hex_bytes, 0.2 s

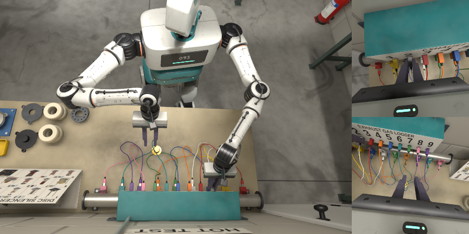R -27 902 186, 0 89 -45, -100 0 -1, 29. L 259 1000 10, 0 90 -43, -100 0 0, 13. Base. Camera 1214, 9 94 32, 100 -9 0

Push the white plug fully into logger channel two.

800800800800800800C6884E7FC827800800800FF77FB801802
